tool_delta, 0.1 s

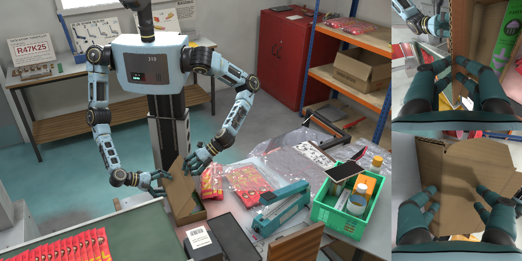R -185 1033 1104, 88 42 21, 34 -88 32, 70, tips 19 -43 131, 19 42 132, -19 43 131, -19 -44 131. L -82 937 1078, -77 59 -26, 55 81 19, 0, tips 19 4 129, 19 -8 131, -19 -8 131, -19 4 129. Base. Camera 1114, -3 56 83, 100 5 0

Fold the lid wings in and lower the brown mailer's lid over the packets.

R500500500500500500500t500501499i500501499m500500500r500500500 L500503501518499499500t500480488i500535475m500535474r500469477
